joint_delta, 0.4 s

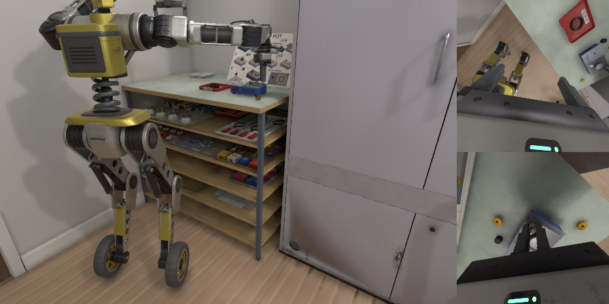R joints 64 80 -61 78 -95 91 -112, 405 -545 923, 1 0 -100, -94 -33 -1, 14. L joints 125 -13 -83 68 -58 100 -83, 320 -141 1166, 0 0 -100, 20 -98 0, 110. Torso joints 393. Base. Camera -974 -631 1156, 90 17 -41, 18 -98 -3

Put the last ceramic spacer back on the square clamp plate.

R497497498499499499501486 B500500500
